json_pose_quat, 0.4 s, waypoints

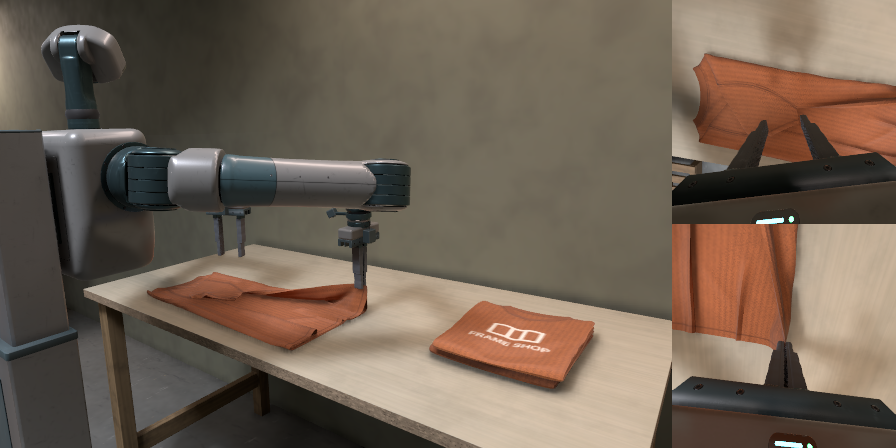R 614 -305 80, 0 0 -100, 100 0 0, 2. L 492 96 142, 0 1 -100, 35 -94 -1, 60. Base. Camera -419 -1070 503, 76 62 -19, 63 -78 -3
{"right": {"position": [0.614, -0.305, 0.080], "rotation": [0.001, 0.707, 0.707, 0.001], "gripper": 0.002}, "left": {"position": [0.492, 0.096, 0.142], "rotation": [0.003, -0.984, -0.178, 0.000], "gripper": 0.060}, "base": [0.000, 0.000, 0.000]}

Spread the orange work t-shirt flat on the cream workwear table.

{"right": {"position": [0.637, -0.303, 0.075], "rotation": [0.001, 0.707, 0.707, 0.000]}}
